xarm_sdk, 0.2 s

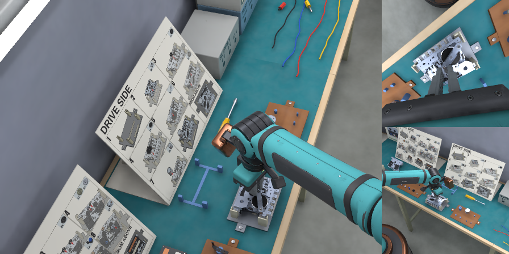R 595 -149 846, 0 0 -100, 5 100 0, 11. Camera 178 419 2014, 45 -42 -79, -77 -63 -10
arm.set_servo_cartesian([595.3, -148.7, 845.8, -179.9, 0.1, 176.9])
arm.set_gripper_position(87)

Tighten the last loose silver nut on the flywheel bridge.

arm.set_servo_cartesian([594.8, -150.8, 845.6, -180.0, 0.0, 166.9])
arm.set_gripper_position(48)
